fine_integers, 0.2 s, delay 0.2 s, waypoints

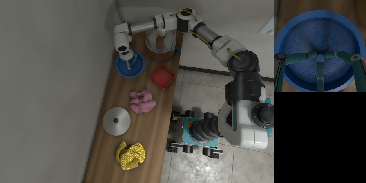R 584 -356 117, 0 -1 -100, -94 33 0, 15, tips 0 -14 199, 12 8 199, -12 7 199. Base. Camera 325 131 1276, 15 -25 -96, -98 -13 -12
58357,-35556,11747,18179,-25531,50,1539,0,-1441,19851,1186,768,19929,-1178,710,19948,0,0,0

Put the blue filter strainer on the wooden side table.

59479,-34437,2666,18553,-25331,139,1148,0,470,19149,-1314,-833,18629,1322,-990,18648,2,17,-2
